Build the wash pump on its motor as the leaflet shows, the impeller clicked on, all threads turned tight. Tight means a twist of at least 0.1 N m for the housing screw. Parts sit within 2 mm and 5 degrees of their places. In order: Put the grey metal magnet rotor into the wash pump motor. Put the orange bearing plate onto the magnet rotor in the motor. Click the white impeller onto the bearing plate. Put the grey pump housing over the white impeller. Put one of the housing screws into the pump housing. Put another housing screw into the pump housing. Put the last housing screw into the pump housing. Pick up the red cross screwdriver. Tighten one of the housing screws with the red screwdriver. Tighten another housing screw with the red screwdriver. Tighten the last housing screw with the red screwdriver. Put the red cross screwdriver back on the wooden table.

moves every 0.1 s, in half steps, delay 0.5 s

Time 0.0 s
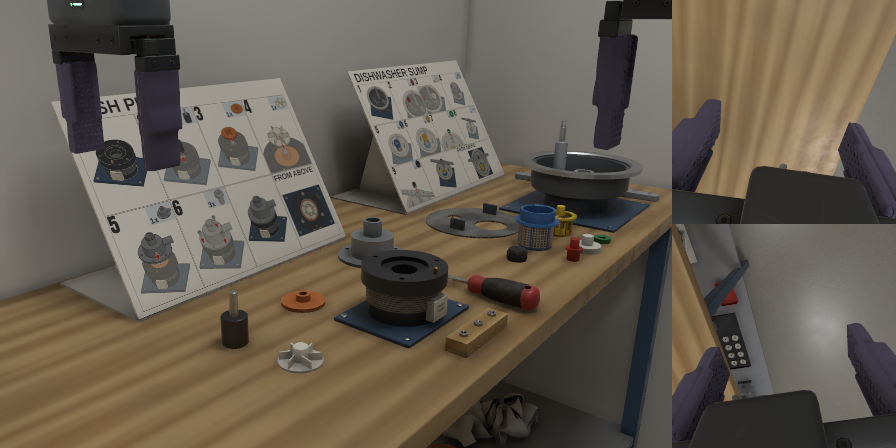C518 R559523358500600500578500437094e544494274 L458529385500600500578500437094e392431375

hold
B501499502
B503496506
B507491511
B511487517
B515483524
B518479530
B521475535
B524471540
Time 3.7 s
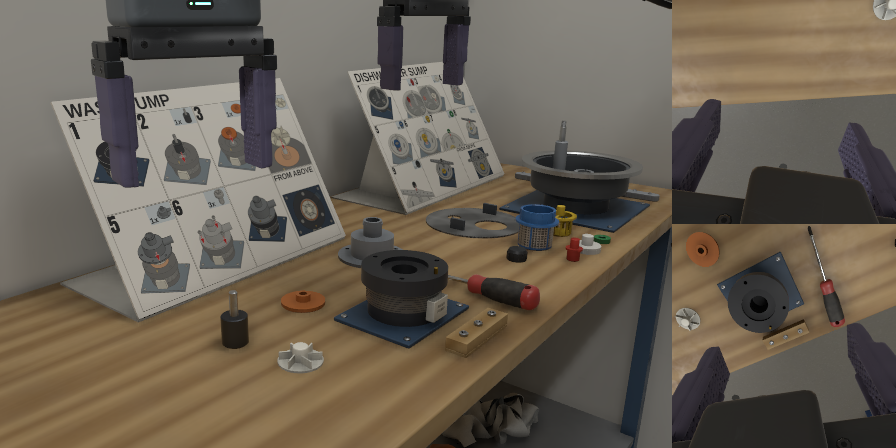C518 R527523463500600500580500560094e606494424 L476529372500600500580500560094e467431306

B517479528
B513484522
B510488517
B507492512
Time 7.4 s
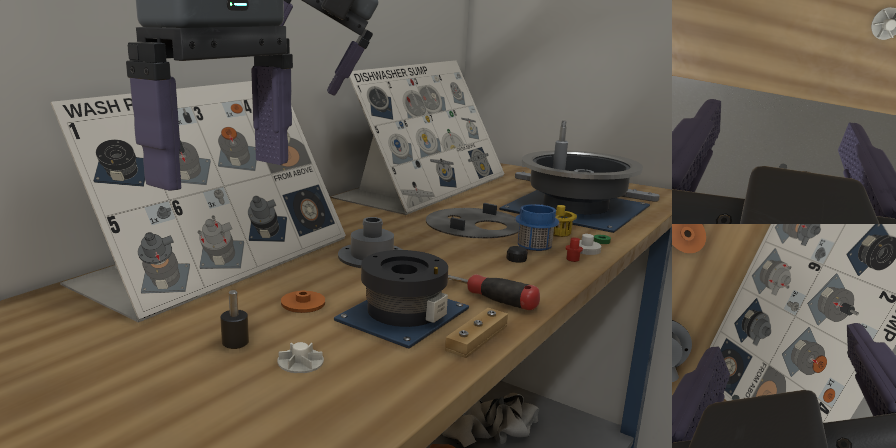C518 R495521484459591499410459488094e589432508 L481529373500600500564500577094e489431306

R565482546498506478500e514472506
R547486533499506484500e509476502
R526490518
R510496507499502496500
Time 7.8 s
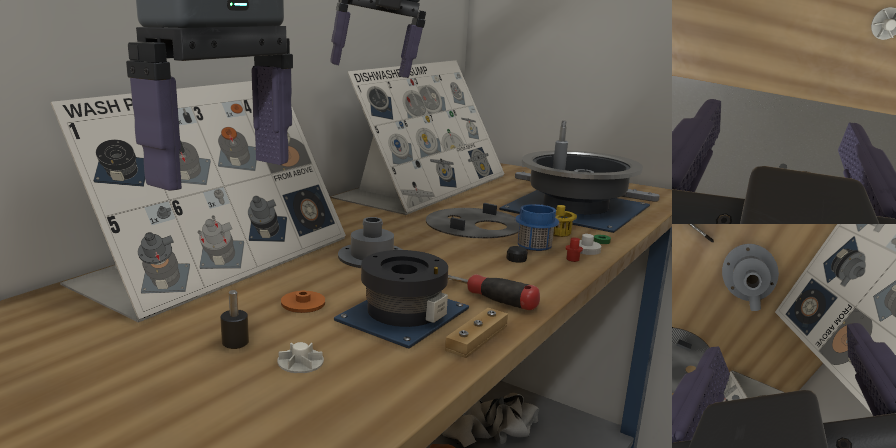C518 R516520502485599501402485487094e593422511 L481529373500600500564500577094e489430306

R502498501499500498500
hold
hold
hold
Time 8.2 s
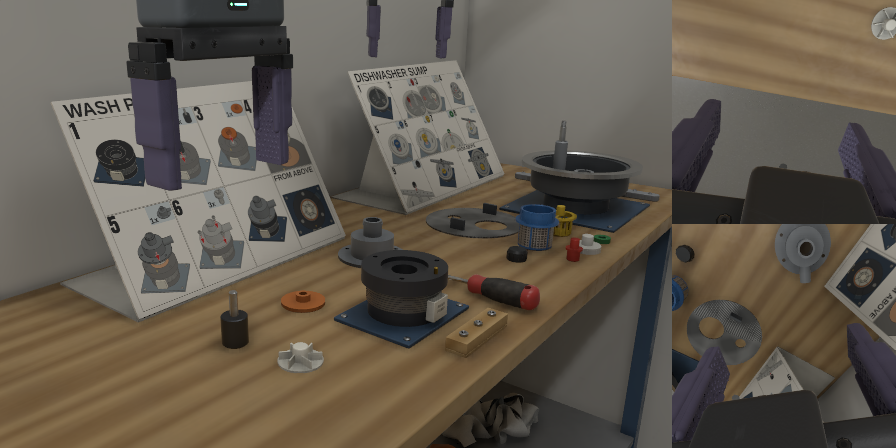C518 R529516511499600500400499493094e597415512 L481529373500600500564500577094e489430306

L499500502
L497502511500504500500
L493504525499510498500
L487508541499514498500
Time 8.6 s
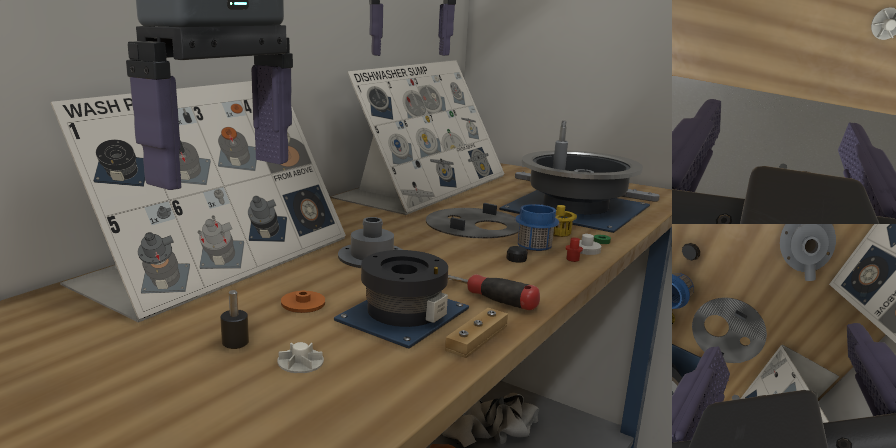C518 R530516512500600500400500493094e597415512 L481529373500600500564500577094e489431306

L482508555499518498500e475496557
L482508569501522498500e471492575
L479506581501526498500e473492582
L481506586499528498500e475494596
L482504592500528500500e479494602
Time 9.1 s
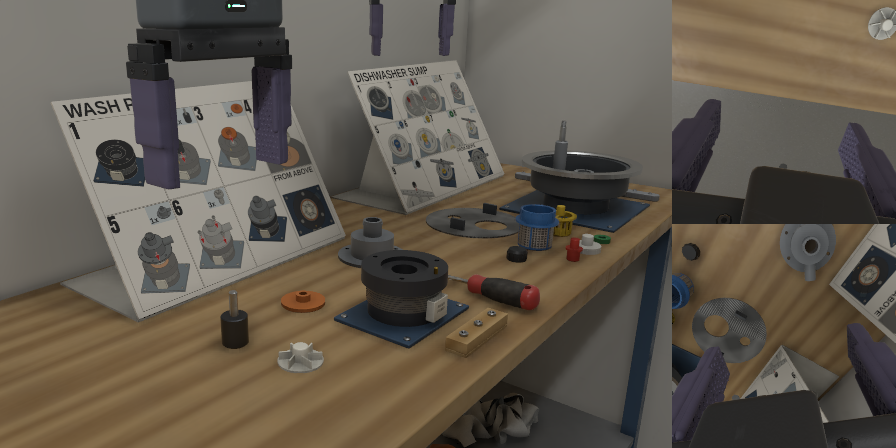C518 R530516512500600500400500493094e597415512 L479530376501600500567500574094e486431312

L486502596500530500500e486490604
R502502499 L489500593501530502500e492490598
L491494592503526503500e500484589
L494496583502524501500e502488580
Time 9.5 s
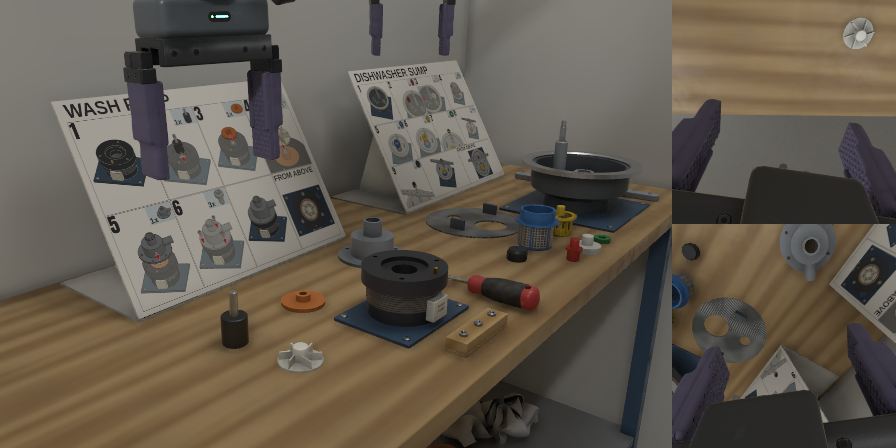C518 R530516512500600500400500493094e597415512 L476531390503600500578498563094e482430325

L497494571501522502500e506490571
L499494556501518504500e506494552
L501494539501512504500e506492536
L500498521
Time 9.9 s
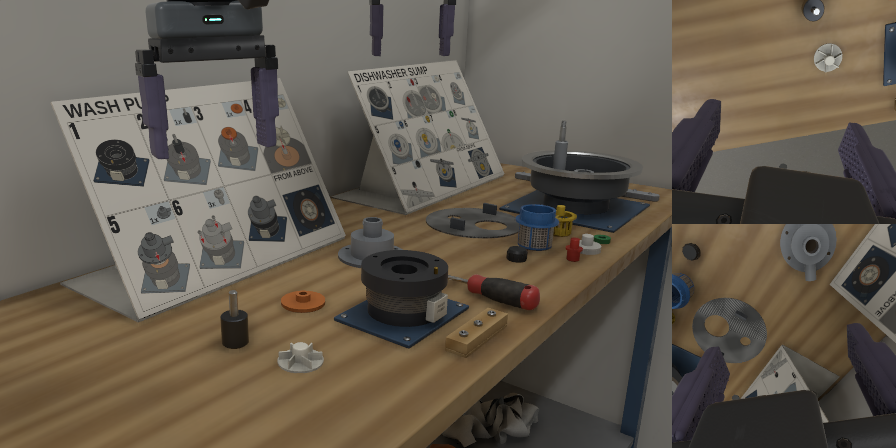C518 R530516512500600500400500493094e597415512 L472532413502600499591499542094e479427352

L500500508500502500500
hold
hold
hold
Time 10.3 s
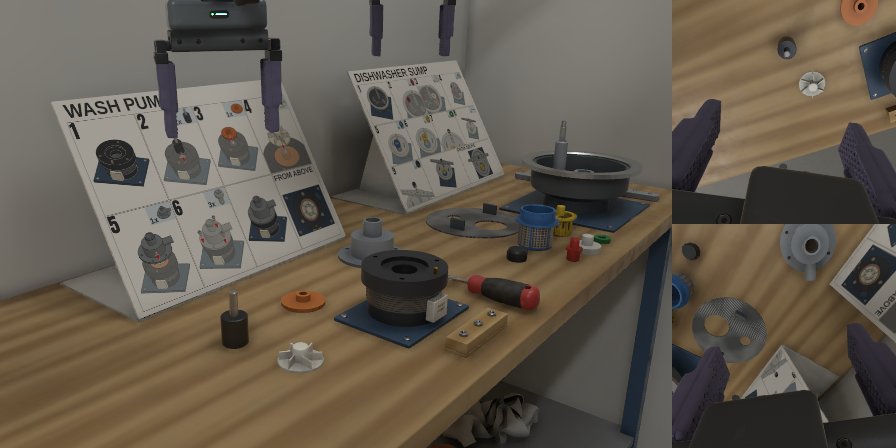C518 R530516512500600500400500493094e597415512 L472531427501600500596500528094e481426363

R500506500 L500506500
R500518500e500518500 L500518500e499518498
R502532499e500534500 L500530500e499532498
R502542499e500542500 L501540498e499542498
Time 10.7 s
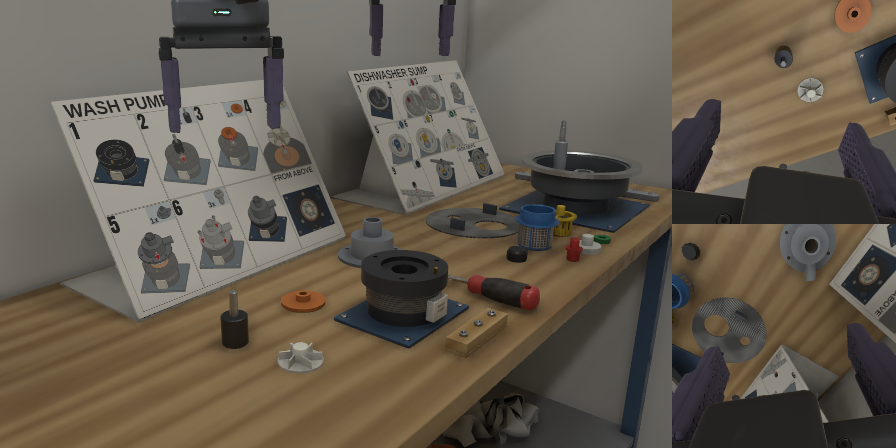C518 R530516512500600500400500492094e597415512 L472530429500600500597500526094e481425366

R500548500e498546501 L500548500e500546500
R500548500e498544501 L500550500e501544502
R500542500e498540501 L500542500e498538501
R498532501e500532500 L498532501e500532500
R499530498e500530500 L500530500e499532498
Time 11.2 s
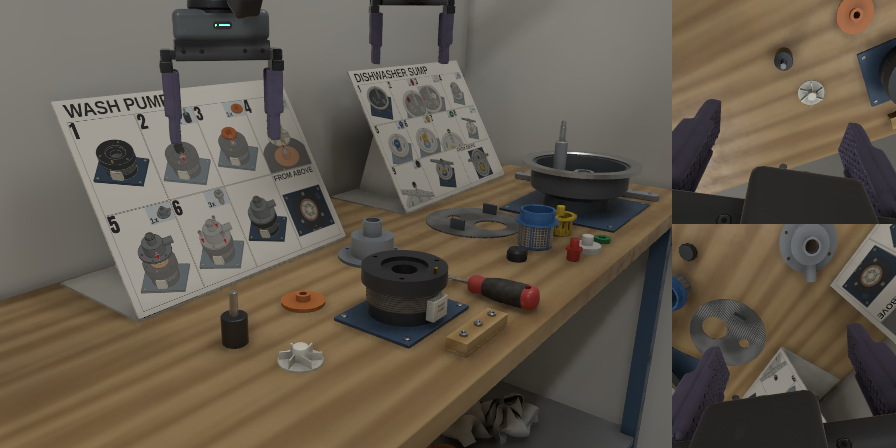C518 R530520512500600500400500493094e597419512 L472535429500600500597500526094e481429366

R500530500e500530500 L501530502e499530498
R500536500e500536500 L500536500e500534500
R500536500e500538500 L500536500e500536500
R502534499e500536500 L502534499e499536498
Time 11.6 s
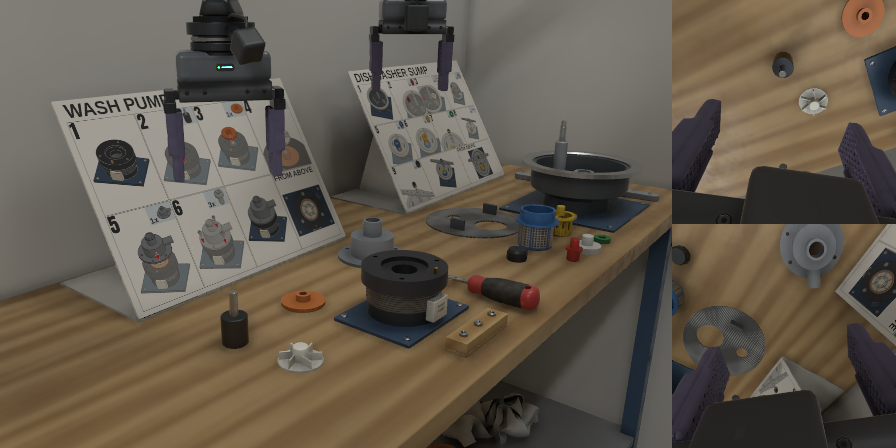C518 R530530512500600500400500492094e597428513 L472545429500600500597500526094e481439366

R500536500e500536500 L500536500e499536498
R500540500e500538500 L498540501e500538500
R500540500e500540500 L500538500e500538500
R500538500e500540500 L501538502e499540498
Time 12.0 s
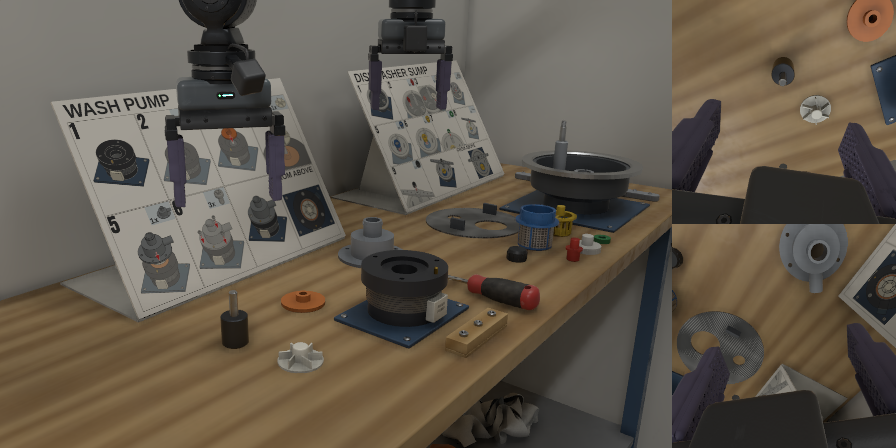C518 R530539512500600500400500493094e597438512 L472553429500600500597500526094e481448366

R500542500e500542500 L500542500e499542498
R500542500e500542500 L500544500e499542498
R500538500e500540500 L500538500e499540498
R500528500e502534501 L500528500e499534496
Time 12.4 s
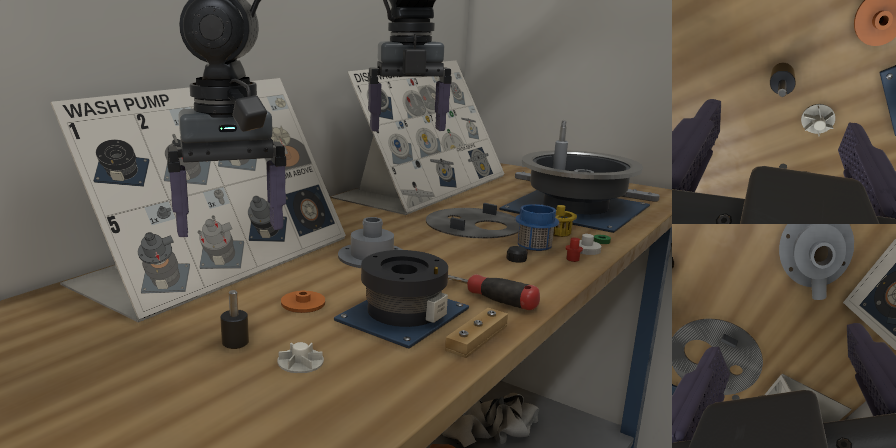C518 R530546512500600500400500493094e597444512 L472560429500600500597500526094e481454366

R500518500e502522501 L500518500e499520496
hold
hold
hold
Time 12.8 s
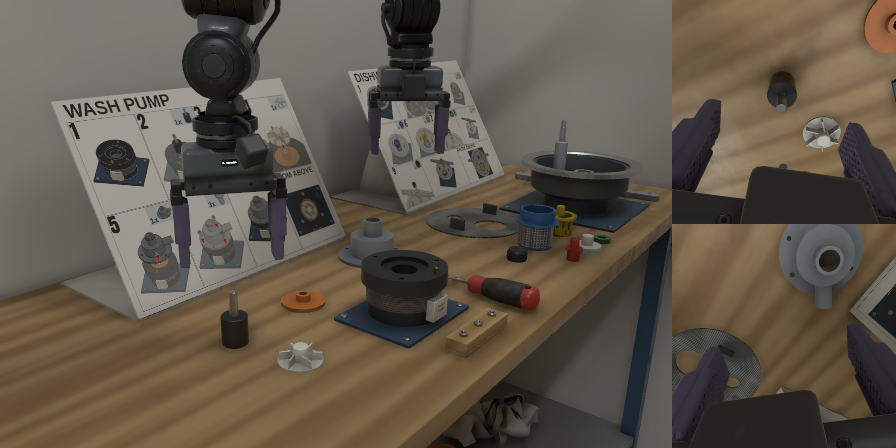C518 R530555512500600500400500493094e597453512 L472569429500600500597500526094e481463366

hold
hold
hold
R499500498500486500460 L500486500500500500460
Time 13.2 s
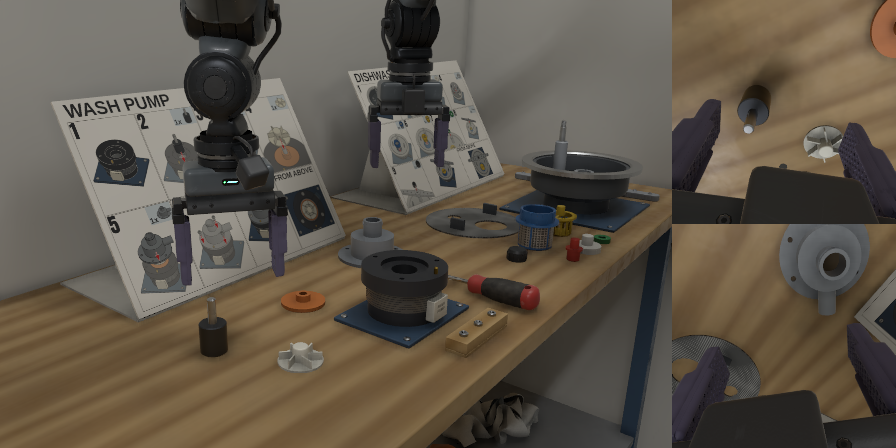C518 R530559512500600500400500492094e597458513 L472573429500600500597500526094e481468365

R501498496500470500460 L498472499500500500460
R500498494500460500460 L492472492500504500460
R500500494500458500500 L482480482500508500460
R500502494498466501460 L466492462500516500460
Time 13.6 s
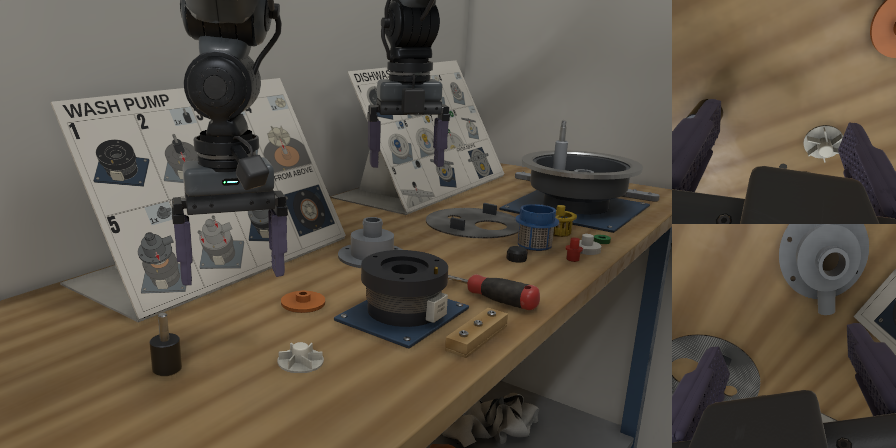C518 R530559512500600500400500493094e597458513 L472573429500600500597500526094e481468365

R499502496498478501470 L452502449500522500467
R499502498500486500500 L461510457500520500500
R500502500502490499500 L476518475500514500500
L490526488500508500500
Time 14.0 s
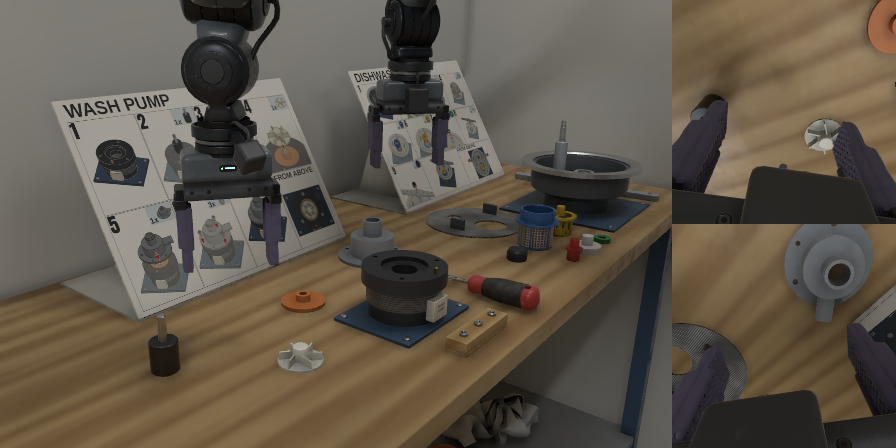C518 R530559511500600500405500470083e597456512 L471568428500600500597500524070e481465363

L497526497
L498516501
hold
hold
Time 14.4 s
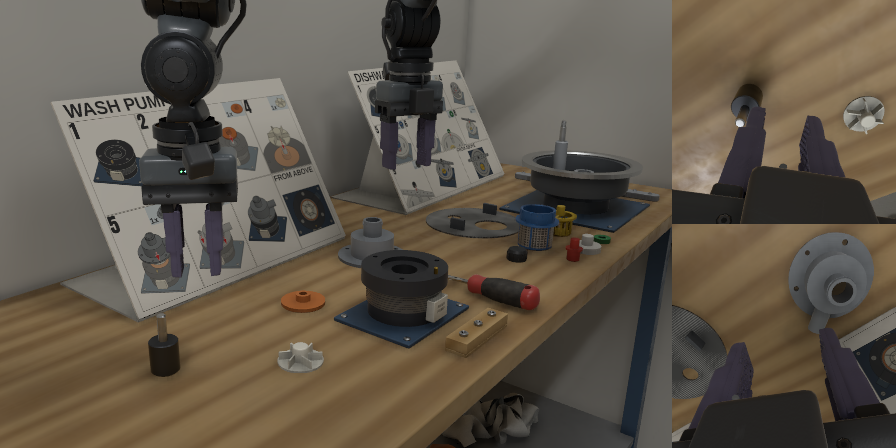C518 R530559510500600499410499455050e596456512 L463569420500600500599500511030e480465357

hold
L485500485e500494494
L471500473e501494487
Re499496498 L467500470e498496486
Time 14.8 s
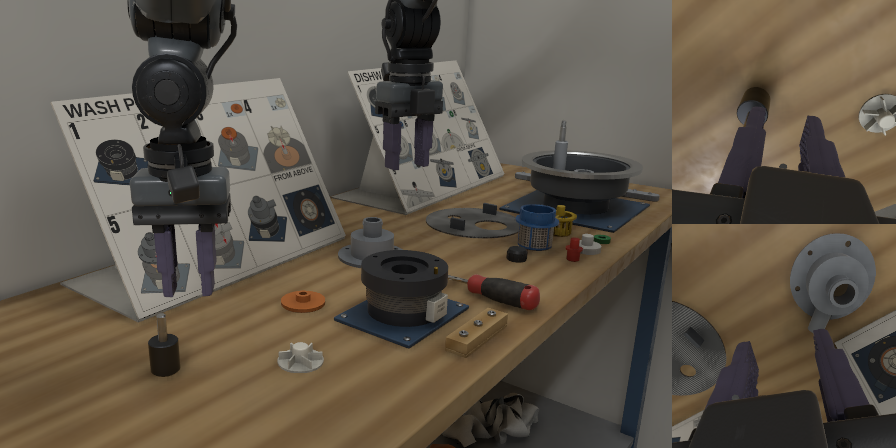C518 R530559510500600500411500453046e596455512 L462574418500600500600500508030e480467357

L475500478
L485500490
hold
hold
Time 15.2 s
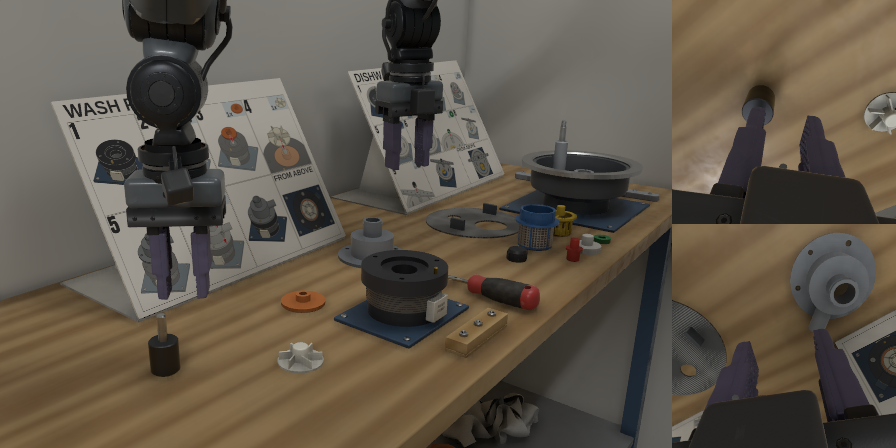C518 R530559510500600500411500454046e596455512 L460574416500600500600500508030e480467356

hold
L500510500
L502524499
L504536499
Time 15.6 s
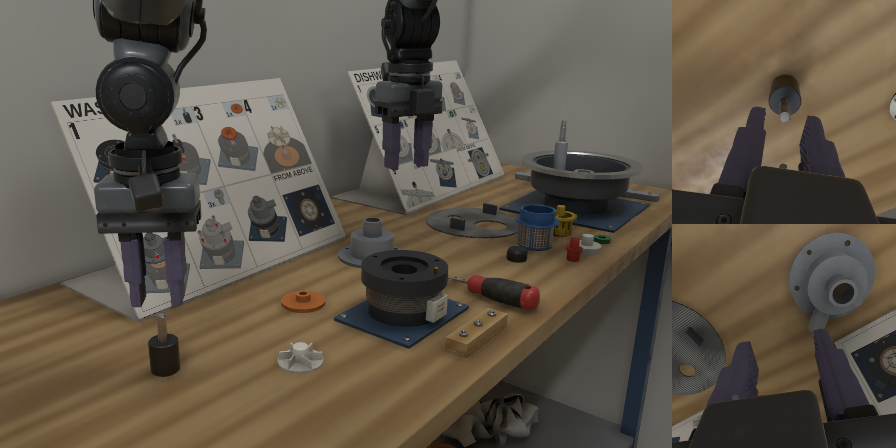C518 R530559510500600500411500454046e596455511 L455574412500600500600500508030e479466353

L502540499
L500532500
L500520500
L498510501
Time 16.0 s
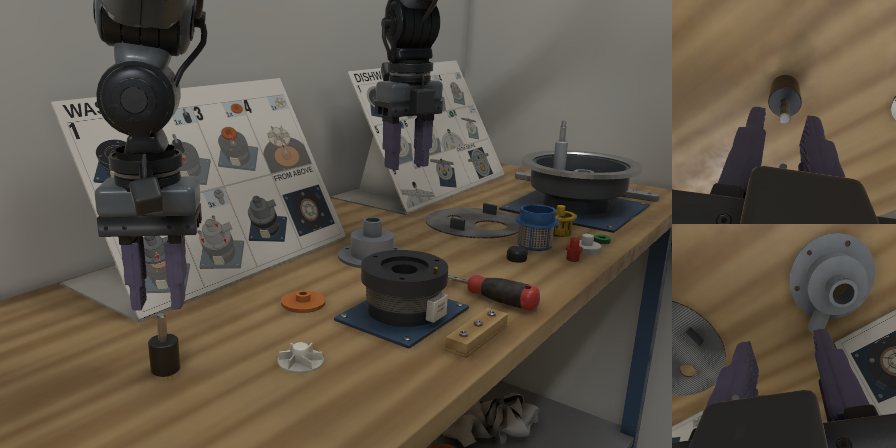C518 R530559510500600500411500454046e596455511 L455575412500600500600500508030e479467354

hold
hold
hold
L500500500500500500470
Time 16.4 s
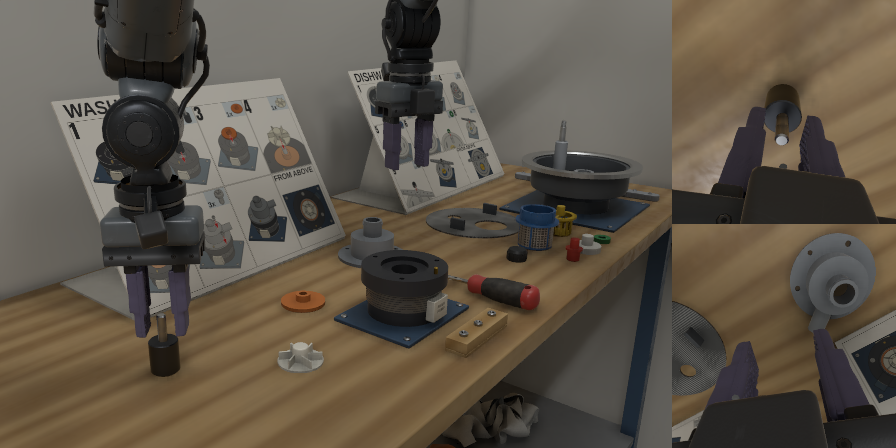C518 R530559510500600500411500454046e596455511 L455583412500600500600500508030e480472356

hold
hold
hold
hold
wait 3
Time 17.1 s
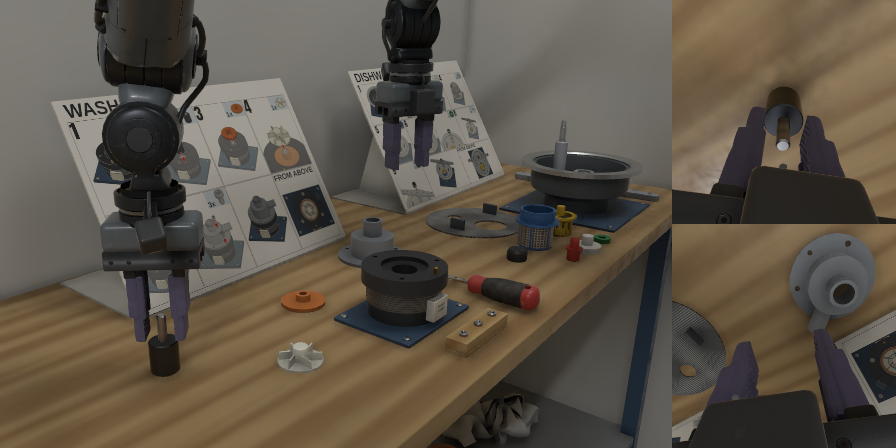C518 R530559510500600500411500454046e596455511 L455584412500600500600500508024e480472356

L502488501
L502468501
L515446508
L536430519e500456492
L557432532
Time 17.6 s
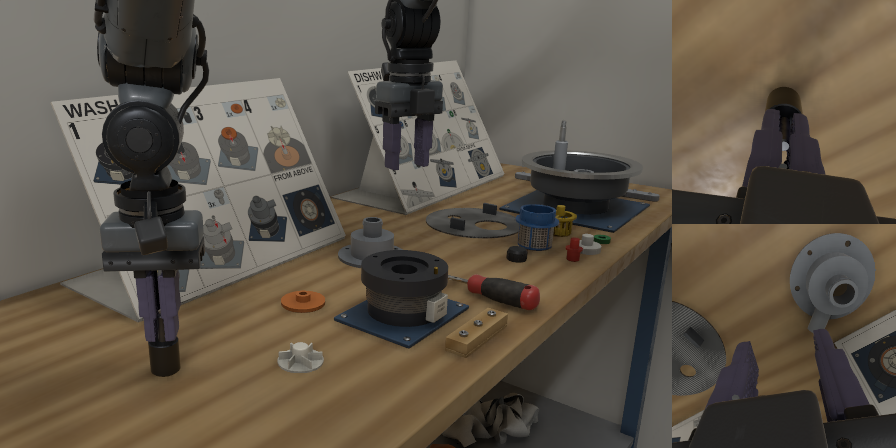C518 R530559510500600500411500454046e596455511 L455584412500600500600500508009e480472356

L569444539
L580458540
L585462542
L585470544e508480537
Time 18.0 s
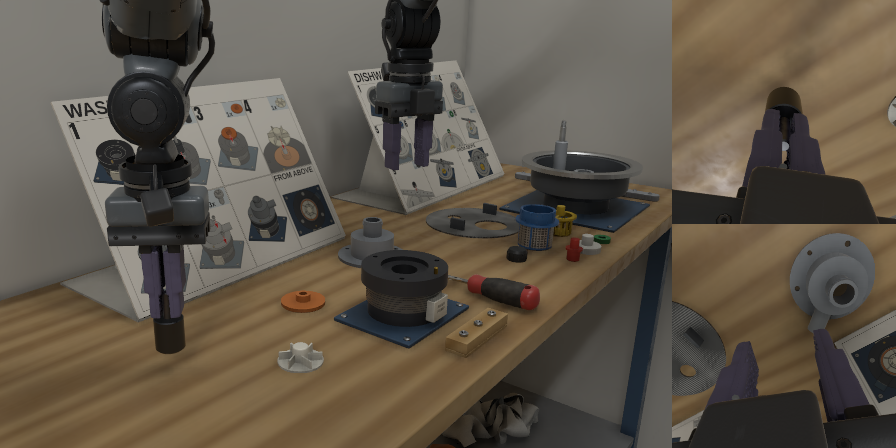C518 R530559510500600500411500454046e596455511 L458575413500600500600500508009e479469354

L586476546
L587480544
L588484546
L590492547
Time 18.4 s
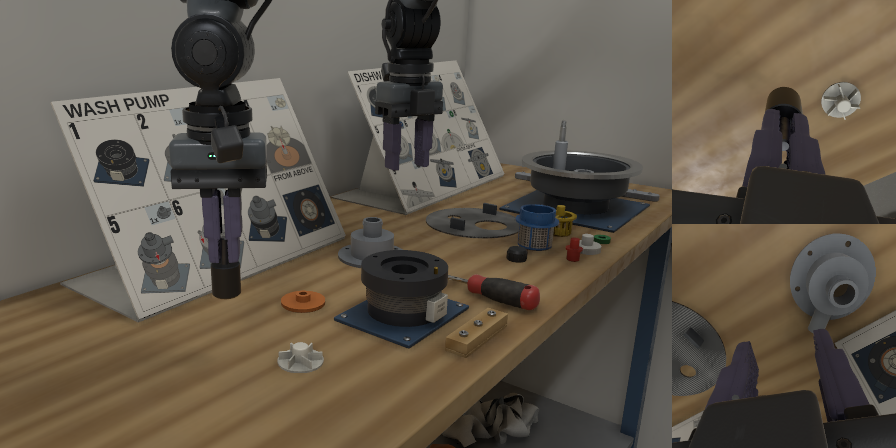C518 R530559510500600500411500454046e596454511 L476562423500600500600500508009e480461357

L590496547
L588500546e523502566
L587506544e528502569
L575516539
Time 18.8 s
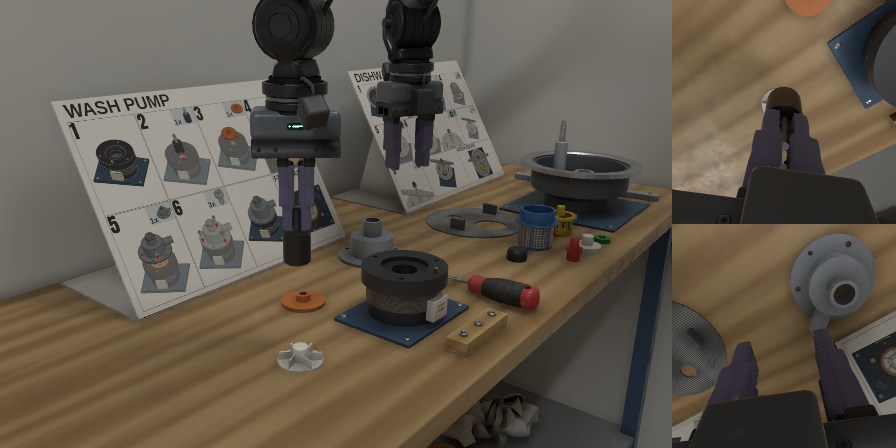C518 R530559510500600500411500454046e596455511 L493558432500600500600500508009e482459364

L556526530
L532528518
L512522507
L502514501
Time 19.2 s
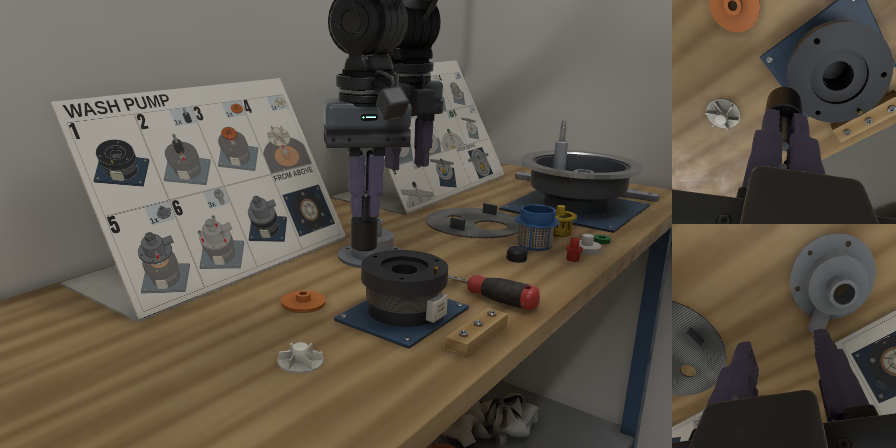C518 R530559510500600500411500454046e596455511 L515558443500600500600500508009e487460382

hold
hold
hold
L499506498
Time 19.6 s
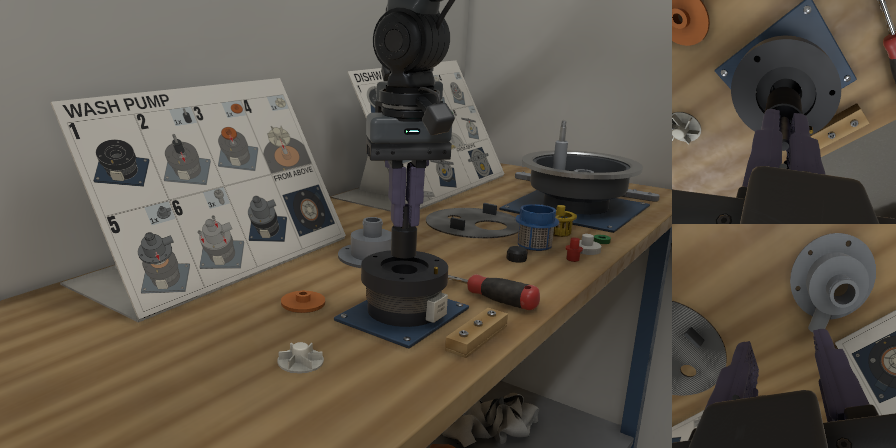C518 R530559510500600500411500454046e596455511 L524564447500600500600500508009e491464389

L499514498
L499518498
L500520500
L500528500
L500534500
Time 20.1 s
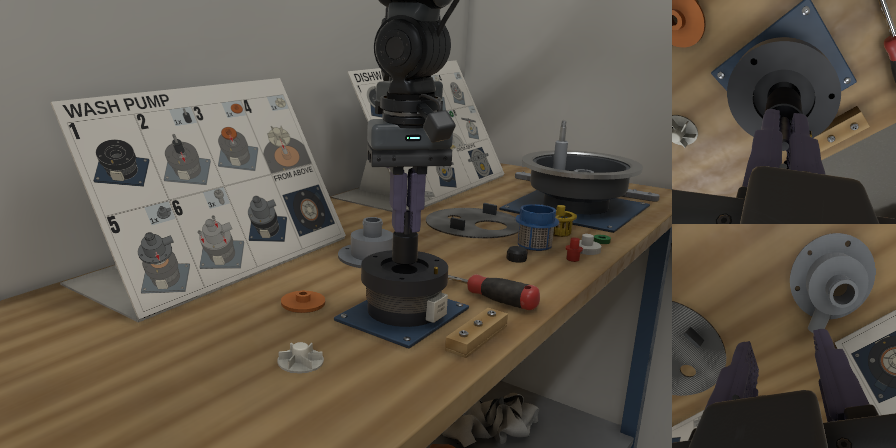C518 R530559510500600500411500454046e596455511 L524565447500600500600500508009e491465389

L500532500
L500528500
L500522500
L500514500
